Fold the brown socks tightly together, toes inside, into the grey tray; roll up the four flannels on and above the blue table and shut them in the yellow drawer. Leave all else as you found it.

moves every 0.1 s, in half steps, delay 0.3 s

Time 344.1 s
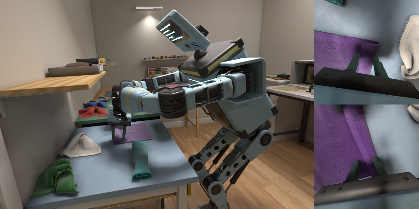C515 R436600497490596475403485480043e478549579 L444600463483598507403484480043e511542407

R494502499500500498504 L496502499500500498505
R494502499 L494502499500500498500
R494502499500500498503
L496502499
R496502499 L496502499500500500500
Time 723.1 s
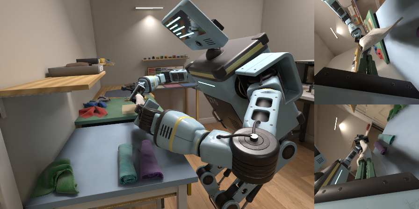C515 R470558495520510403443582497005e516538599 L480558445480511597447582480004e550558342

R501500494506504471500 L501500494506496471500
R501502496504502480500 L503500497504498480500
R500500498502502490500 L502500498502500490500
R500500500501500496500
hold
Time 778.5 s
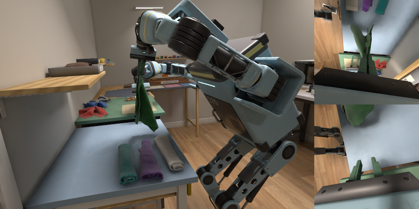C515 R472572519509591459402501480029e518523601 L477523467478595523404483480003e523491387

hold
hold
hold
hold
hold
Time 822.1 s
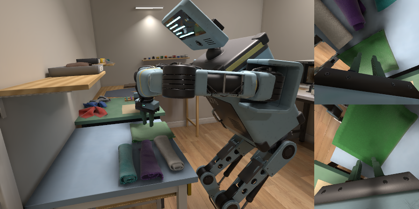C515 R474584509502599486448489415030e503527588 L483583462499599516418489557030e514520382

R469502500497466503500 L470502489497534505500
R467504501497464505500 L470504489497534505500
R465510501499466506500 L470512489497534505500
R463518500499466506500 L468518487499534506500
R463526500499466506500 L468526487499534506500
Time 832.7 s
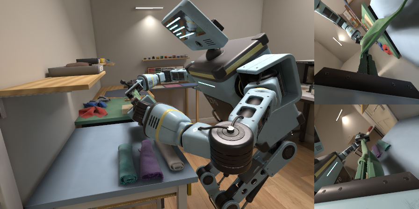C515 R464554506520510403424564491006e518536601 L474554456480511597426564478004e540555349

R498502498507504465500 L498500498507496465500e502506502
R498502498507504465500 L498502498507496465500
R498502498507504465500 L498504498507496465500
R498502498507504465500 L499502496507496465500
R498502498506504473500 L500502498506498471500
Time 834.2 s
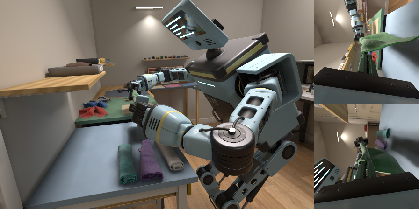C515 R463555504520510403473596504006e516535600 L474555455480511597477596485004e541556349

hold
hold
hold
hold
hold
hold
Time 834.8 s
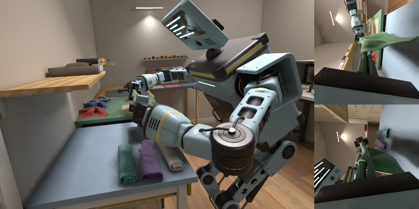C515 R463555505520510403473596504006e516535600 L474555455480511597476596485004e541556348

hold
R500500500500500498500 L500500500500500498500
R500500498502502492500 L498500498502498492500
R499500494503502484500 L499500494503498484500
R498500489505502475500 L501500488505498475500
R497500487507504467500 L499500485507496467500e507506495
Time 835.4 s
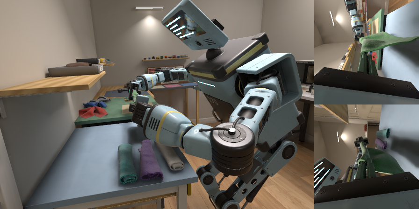C515 R463555505520510403473596504006e516535600 L474555455480511597477596485004e541556348

R497500487507504465500e493490494 L497502485508496463500e509514498
R499500487507504465500 L497502487509496465500e506510499
R497500487509504465500 L497500485509496465500e507502495
R499502487508504463500 L497502485508496463500e505502497
R497502487507504465500 L497502485507496465500e507504497
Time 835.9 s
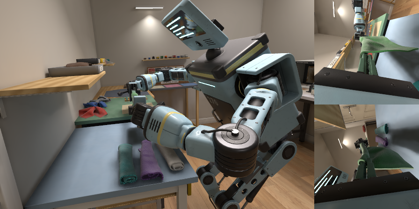C515 R463555502520510403498600510006e514534598 L474555452480511597502599489004e542557347

R497502487507504465500 L497502487507496465500e505502497
R497502487507504465500 L497502487507496465500e505502497
R497502487507504465500 L497502485508496463500e504504499
R497500487507504465500 L497500485507496465500e505502497
R496502489507504465500 L495502487507496465500e505502497
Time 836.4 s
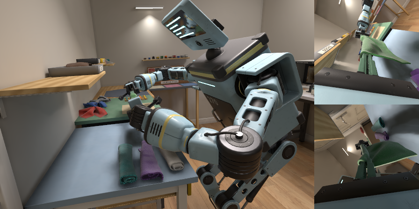C515 R462556498520511403534592517006e512532596 L473556448480510597538593498004e544558346

R496502489508504463500 L495502487507496465500e504504499
R494502489510504463500 L495502487507496465500e502500498
R495502487509504465500 L495502487506496464500e502502498
R494502489509506465500 L493502486506496464500e502504500
R492502488507506465500 L492504488507496465500
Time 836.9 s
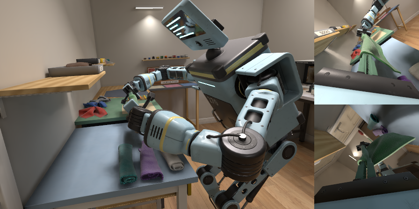C515 R461556494520511403564574521006e509530594 L471556444480510597566575506004e546559346

R490504488507504465500 L490504488507496467500
R490504490507504465500 L490504488507496467500
R490504490510504463500 L491504486506496464500e500504502
R490504490510504463500 L490504488506496464500
R488502489509504465500 L490504488507496465500
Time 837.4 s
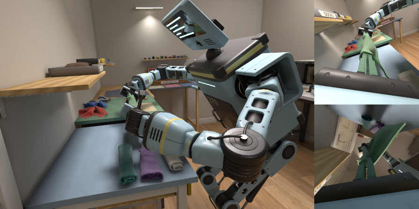C515 R459557491519512403583551523006e507529592 L470557441479511597585552512004e546559346

R488504489507506465500 L488502487507496467500e497504503
R488504489507506465500 L486504487507496467500e497506505
R486504489509504465500 L488506489506496464500e495504505
R486504489509504465500 L486504489506496464500e495504505
R486506491511506466500 L486504489505494466500
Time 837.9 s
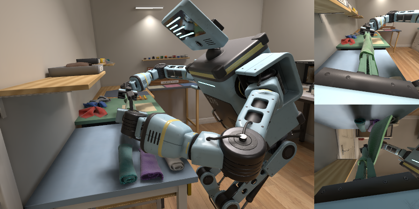C515 R456558488520513403596518522006e503527588 L467558437480512597596521518004e545559346

R484506490511508466500e486482481 L484506488503494466500
R482506490511508466500 L482506488503494466500
R482506490511508466500 L482508490503494466500e491496506
R479508492511508466500 L480508490504494464500e488504510
R477508491511506466500 L478508489504494464500
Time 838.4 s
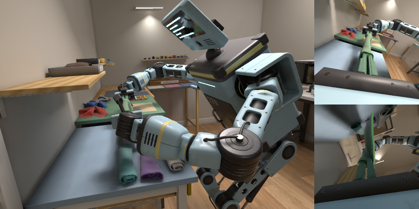C515 R452559485519517403597481516006e499523582 L462559434479514597596485523004e543558348

R477508491511506466500 L478508489503494466500
R475508491511508466500e484502478 L475508491503494466500
R473508490511508466500e485504474 L473508490503494466500
R473510492511508466500e480502469 L473510490504494464500
R470510489513508468500e482504468 L470510487503494466500
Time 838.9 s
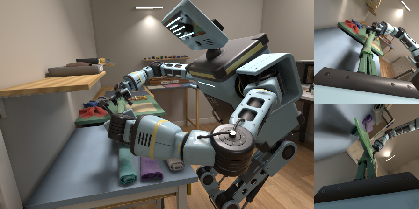C515 R447561482519521404588453507006e496521576 L457562431479517596586457527004e540557350

R468514489514508470500e482510468 L468514487501492465500
R462514488514508472500 L462514486499490465500
R458516487513508476500 L458514485498490463500
R454518486513508476500 L454518484498492463500
R453520488513510476500e480522449 L454520486497492465500
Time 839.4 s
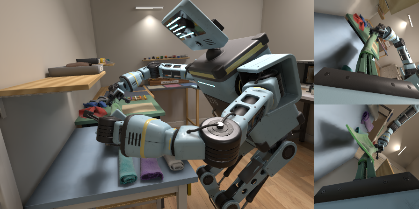C515 R438565479519527406568427493006e490523566 L448565428480522595564429530004e533552355

R457520489516510475500e483524447 L459522489497490467500
R461524492516510473500 L463524490495488466500
R465528493516512473500 L465528491494488468500
R471536494518514473500 L469534493494490470500
R476528497515512479500 L477530495493492476500
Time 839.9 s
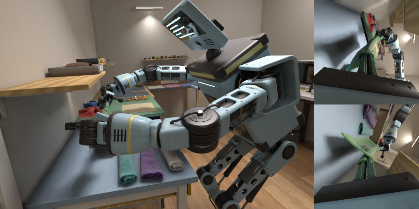C515 R427569476519534408550416479006e485527554 L437569425481530593537414536004e525549363

R484520499510508484500 L484522497494494482500
R492512498506504491500 L492512498496496491500
R496504499503502497500
hold
hold
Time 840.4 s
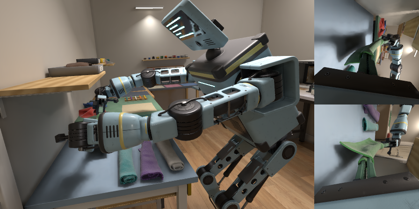C515 R419577474518542411528411463006e483535539 L430577423482540590511410543004e517546377

hold
hold
L500500498500500498500
hold
hold
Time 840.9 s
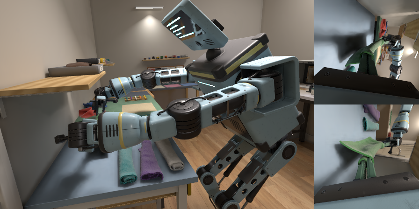C515 R419577474518543411527411463006e483535539 L430577423481541589511410543004e517546377

hold
hold
hold
B502500500
L500500500 B512500500
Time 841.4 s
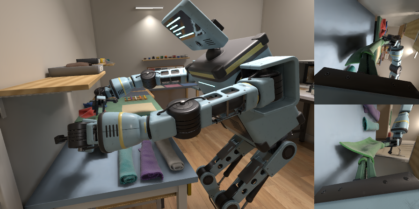C515 R419577474518543411527411463006e483535539 L430577423482541589510410543004e517546377

B525500500
B533500500
B528500500
B514500500
hold
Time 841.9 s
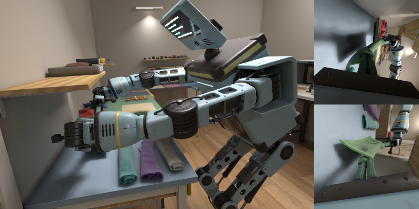C515 R413577473518543411527411463006e474535537 L424577422481541589511410543004e508546375

hold
hold
hold
hold
hold
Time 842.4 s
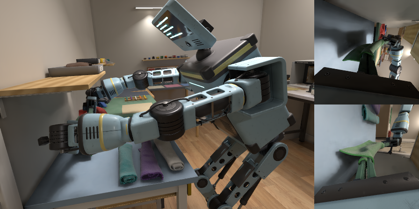C515 R408577472518543411527411463006e471535536 L418577421481541589511410543004e505546374

hold
hold
hold
hold
hold
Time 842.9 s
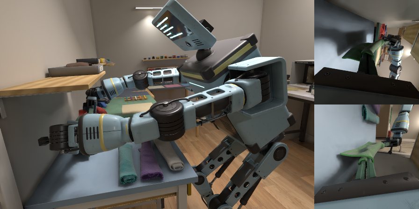C515 R407577472518543411527411463006e471535536 L418577421482541589510410543004e505546375

R500500500
hold
hold
hold
hold
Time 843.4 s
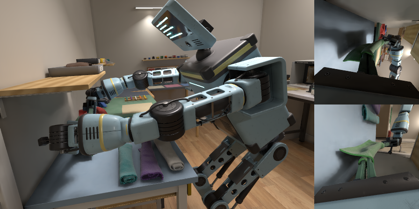C515 R407577472518543411527411463006e471535536 L418577421482541589510410543004e505546375

hold
hold
hold
hold
hold
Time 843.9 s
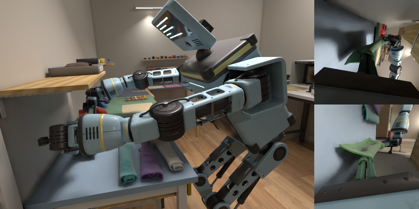C515 R407577472518543411527411463006e471535536 L418577421482541589510410543004e505546374

hold
hold
hold
hold
hold
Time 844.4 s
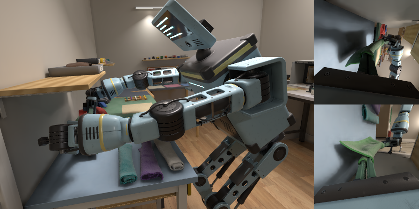C515 R407577472518543411527411463006e471535536 L418577421482541589510410543004e505546374

hold
hold
R500506500 L500506500
R500512500500502498500 L500510500
R502518500503502497500 L502516500498500498500
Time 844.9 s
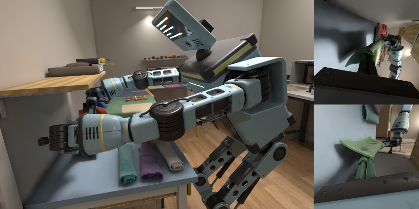C515 R407577472518543411527411463006e471535536 L418577421482541589510410543004e505546374

R504520501503502495500 L506520501497498497500
R510518502506502493500 L510520502497498497500
R516516503506504493500 L514516501497498497500
R519510506505504495500 L518508504e513490466
R521508507505504495500 L522506505497500495500e513476466
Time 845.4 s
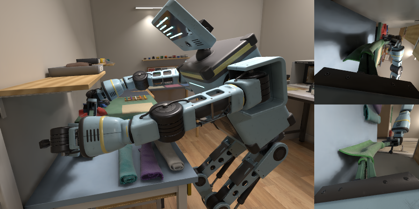C515 R408581472518543412525411462006e471536536 L418580421482542589509411544004e505547374

R522506505505502495500 L522506503e515476468
R523506505505502495500 L524508503497498497500e515482466
R522506505 L522508505497498497500e514482472
R522508505505504497500 L522508505497498497500e509482477
R522510505505504495500 L522508505497500497500e510482480
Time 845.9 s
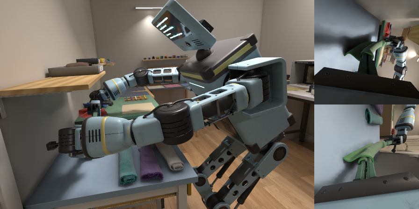C515 R414584473518547413519412456006e472530546 L424584422482545588506412547004e510544364

R522508505505502495500 L522508503497500497500e510484482
R517508506503502495500 L518508502e507486487
R511506504503502497500 L512506502498498498500
L506504501
hold
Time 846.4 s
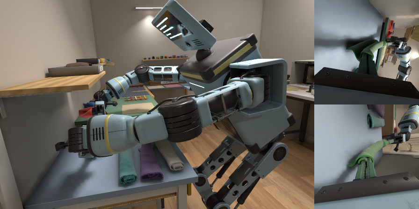C515 R419586474517550415515413453006e473526552 L430586423482548586504413549004e513540359

R500500500
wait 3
R502502500502502498500 L502504500498500498500
R506506501505504497500 L504506501
R507512504506504493500 L508510502497500497500
R509516504506504491500 L510516500497498497500e501488496
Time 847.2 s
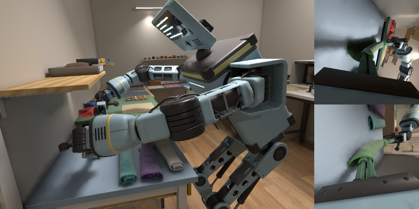C515 R420587474517550415513414452006e474525552 L431587424482548586503413550004e513539358

R510518502508506491500 L508518500497498495500
R510516502508506491500 L508518500497498495500
R508516502508506493500 L508518502497500497500
R508518502505506495500 L508518500497500497500
R505518503505504495500 L506518501495498497500e498494502
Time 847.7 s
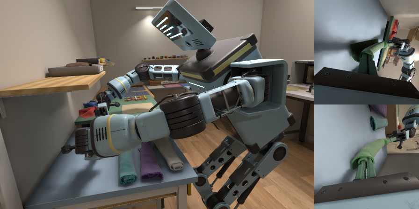C515 R423590475517553417507415447006e474525553 L433590424483551584500414552004e513538357

R505518503506504493500 L506518501e498492502
R504514501 L504514501497500497500
R504512501503502497500 L504510501
L502506500
R500502500
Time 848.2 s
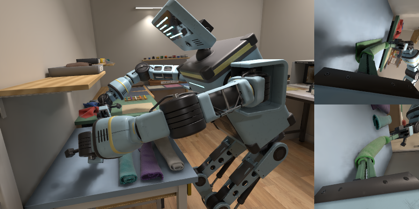C515 R425595476517557419499418442006e474524553 L435595424483554582498416554004e513538357

hold
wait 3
L500500498
hold
hold
hold
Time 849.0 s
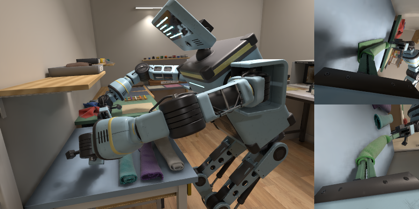C515 R425596476517557420498419442006e474525552 L435596424484555582497417555004e513538358

R500500500502500500505
hold
R500500502500500500510
R500500502500500500503
R500500502500500500497
R500498500500500500504
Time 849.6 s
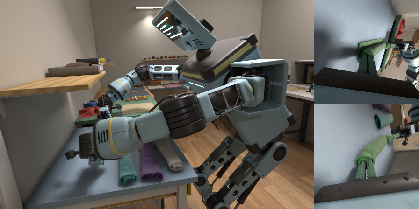C515 R425596475517558420498419441013e474524552 L436596424484555582497417555004e513538358

R499498506
R497496514
R496494518
R496494520
R496494520
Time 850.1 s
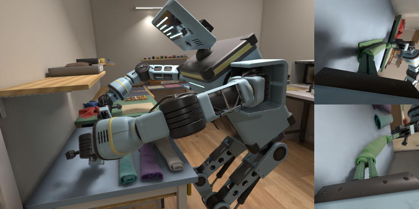C515 R425596477517558420498419441012e474524553 L435596424484555582497417555004e513538358

R496494520
R496492518
R496492518
R497492516
R498494512
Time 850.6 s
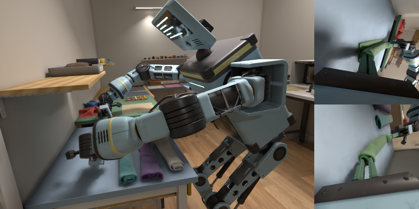C515 R424594482517558420498419441012e475524555 L436596424484555582497417555004e513538358

R499494506
hold
hold
hold
hold
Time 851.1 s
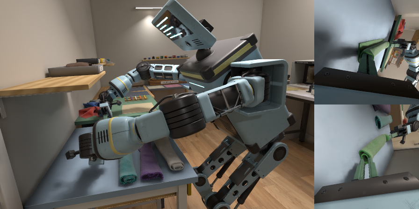C515 R423592485517558420498419441012e475523557 L435596424484555582497417555004e513538358

hold
R500502498
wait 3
R500492498500500502503
R501484496501498504500
R501478494503496507495
R502476488502494509494
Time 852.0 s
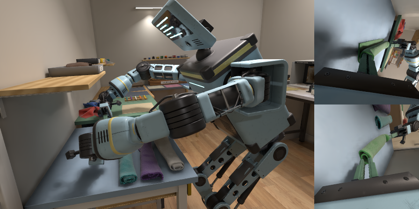C515 R423592484517558420499419441015e475523557 L435596424484555582497417555004e513538358

R504480480502494511500
R506490473504494509500
R507496469504494509500
R507500469503494507500
R507502469501496504500
